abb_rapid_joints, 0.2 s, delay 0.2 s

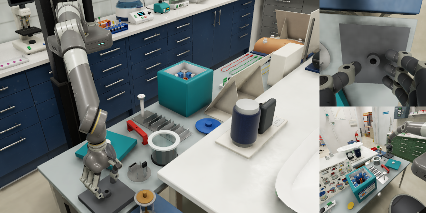R joints 24 82 9 41 -29 67 48, 750 -262 78, 0 0 -100, 12 -99 0, 44, tips 0 -35 176, 30 32 178, 0 32 178, -30 32 178. Torso joints 918. Camera 1503 -564 868, -68 52 -52, 62 78 -4
MoveAbsJ [24.1,82.4,9.2,41.2,-29.0,66.9,47.7], vmax, fine, tool0;
g_MoveTo 43.8;
Set_thumb [0.0,-34.6,175.9];
Set_index [30.3,32.2,178.0];
Set_middle [0.0,32.5,178.4];
Set_ring [-30.3,32.2,178.1];
Set_torso [918.3];

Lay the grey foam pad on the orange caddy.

MoveAbsJ [23.8,86.5,8.9,37.3,-28.7,66.5,47.5], vmax, fine, tool0;
g_MoveTo 35.4;
Set_thumb [0.0,-30.1,175.9];
Set_index [30.3,27.7,178.0];
Set_middle [0.0,27.0,178.4];
Set_ring [-30.3,27.7,178.1];
